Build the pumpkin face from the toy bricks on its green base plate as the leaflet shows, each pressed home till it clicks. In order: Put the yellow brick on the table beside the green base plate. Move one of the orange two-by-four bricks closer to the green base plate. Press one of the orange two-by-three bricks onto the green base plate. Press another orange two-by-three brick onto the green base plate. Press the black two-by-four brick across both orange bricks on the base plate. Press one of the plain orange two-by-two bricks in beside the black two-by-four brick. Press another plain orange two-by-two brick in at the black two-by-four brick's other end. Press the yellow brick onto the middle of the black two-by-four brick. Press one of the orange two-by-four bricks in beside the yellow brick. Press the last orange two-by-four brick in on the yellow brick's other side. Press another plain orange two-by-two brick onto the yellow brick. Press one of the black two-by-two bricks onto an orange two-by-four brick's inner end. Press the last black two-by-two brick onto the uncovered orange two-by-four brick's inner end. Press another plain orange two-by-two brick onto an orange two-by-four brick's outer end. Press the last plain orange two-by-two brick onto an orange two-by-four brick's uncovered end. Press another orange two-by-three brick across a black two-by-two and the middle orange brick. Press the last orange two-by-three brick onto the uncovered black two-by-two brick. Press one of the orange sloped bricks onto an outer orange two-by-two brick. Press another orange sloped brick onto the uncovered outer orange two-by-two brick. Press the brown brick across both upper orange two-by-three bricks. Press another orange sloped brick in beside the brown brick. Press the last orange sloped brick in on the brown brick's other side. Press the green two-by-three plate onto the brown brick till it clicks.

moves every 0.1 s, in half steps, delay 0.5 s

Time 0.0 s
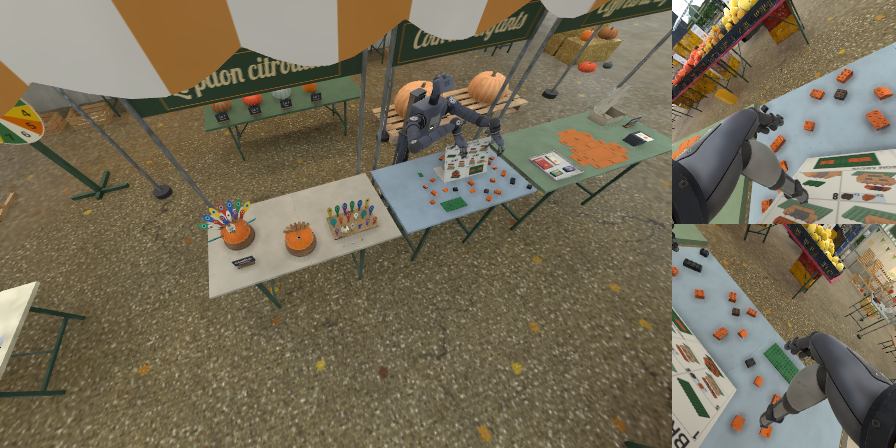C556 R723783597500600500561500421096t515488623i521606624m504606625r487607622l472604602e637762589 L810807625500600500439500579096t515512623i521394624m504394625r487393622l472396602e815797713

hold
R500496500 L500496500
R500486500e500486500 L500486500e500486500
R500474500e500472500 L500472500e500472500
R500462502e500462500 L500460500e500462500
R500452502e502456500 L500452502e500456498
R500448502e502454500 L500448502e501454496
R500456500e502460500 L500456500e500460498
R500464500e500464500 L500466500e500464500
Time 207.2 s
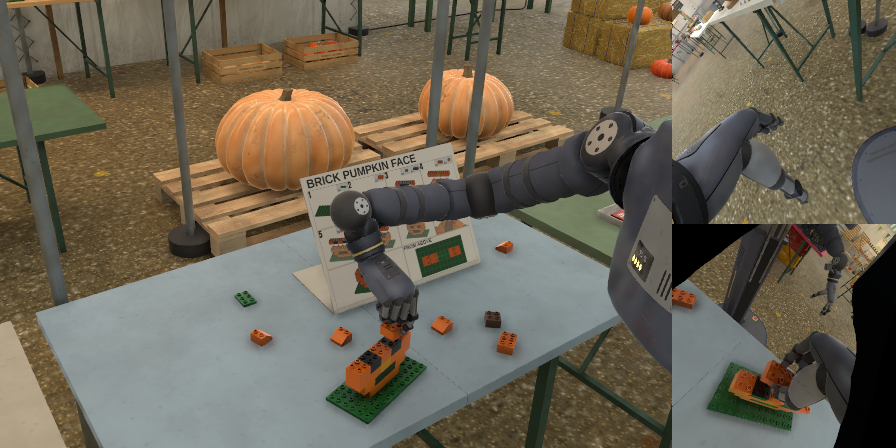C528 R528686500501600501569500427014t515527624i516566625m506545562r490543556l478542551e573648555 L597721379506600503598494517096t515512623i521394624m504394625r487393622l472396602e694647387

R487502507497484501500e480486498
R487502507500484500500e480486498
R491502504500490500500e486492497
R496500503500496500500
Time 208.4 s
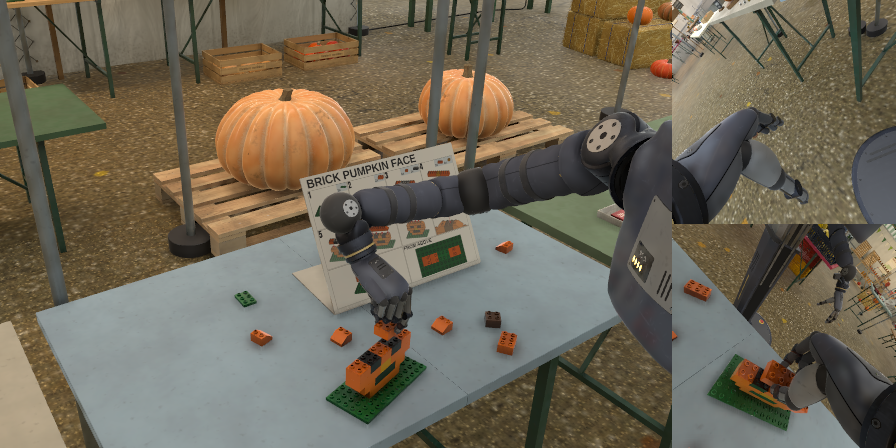C528 R525687502500600499577499436014t515527624i516566625m506545562r490543556l478542551e569646554 L597721379506600503598494517096t515512623i521394624m504394625r487393622l472396602e694648386

R500514500
R500510500
R500512500
R501516498
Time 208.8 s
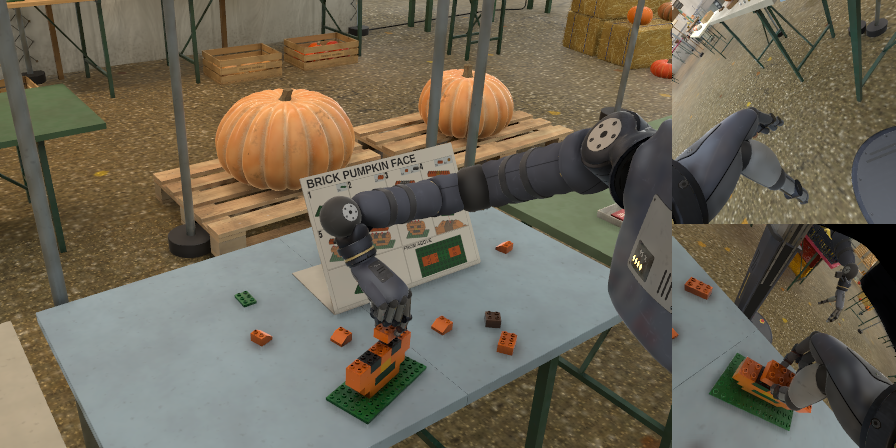C528 R525690502500600499577499436014t515527624i516566625m506545562r490543556l478542551e569645555 L597721379506600503598494517096t515512623i521394624m504394625r487393622l472396602e694647386

R502522501
R502526501
R500528500
R500526500
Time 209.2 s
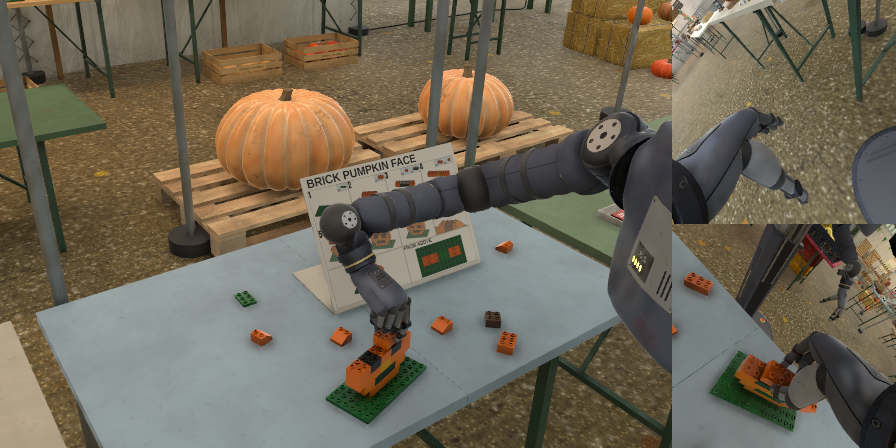C528 R525693502500600499577499436014t515527624i516566625m506545562r490543556l478542551e569645555 L597721379506600503598494517096t515512623i521394624m504394625r487393622l472396602e694648386

R502524501
R502516501
R500508500
R500506500
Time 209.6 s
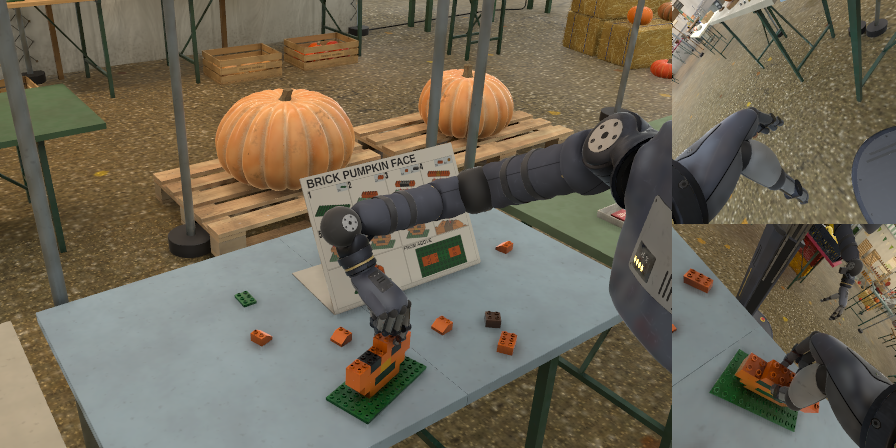C528 R525694502500600499577500436014t515527624i515566625m506545562r490543556l478542551e569646555 L597721378506600503598494517096t515512623i521394624m504394625r487393622l472396602e694648387

hold
hold
R502504501t502521494i503480493
R500500500t500502500i500498500
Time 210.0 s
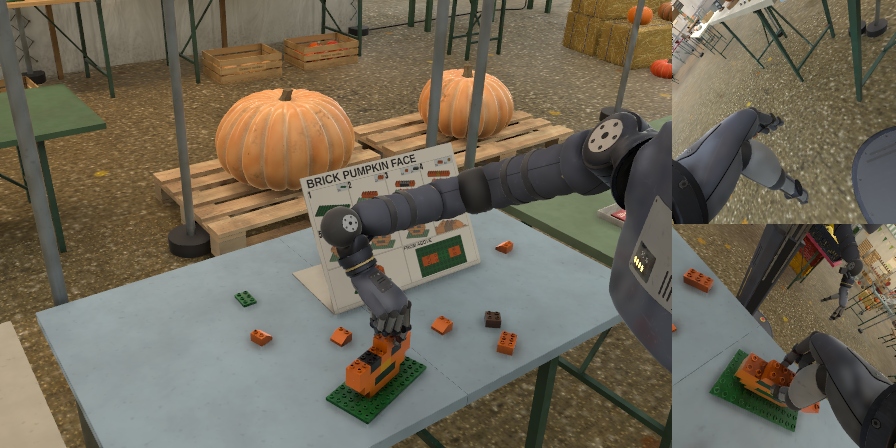C528 R525694502500600499577499436014t515526624i515566625m506545562r490543556l478542551e569646555 L597721378506600503598494517096t515512623i521394624m504394625r487393622l472396602e694648386

R500500500t500499500i500501500
R500498500t500498500i500502500
R500486500t500497500i500503500
R500474500t500493500i500506500m500499502r500499502l500499501
R500478500t500489500i500511500m500499507r500498504l501498503
Rt500492500i500508500m500498507r500497505l501498506
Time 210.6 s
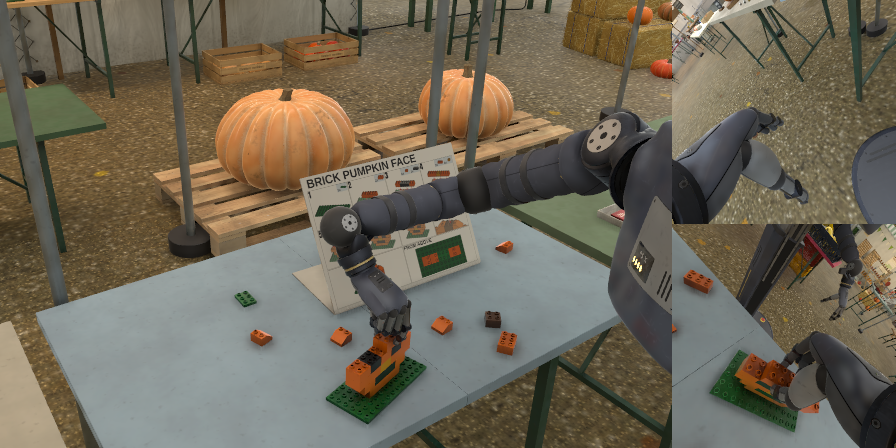C528 R525694502500600499577499436016t515525625i515567625m506545562r490543556l478542551e569646555 L597721379506600503598494517096t515512623i521394624m504394625r487393622l472396602e694648387

Rt500496500m500499507r500499506l500499504
Rm500500505l500500502
R500500500t501501500m500501504r500501503l500500502
Rr500500502e502512492
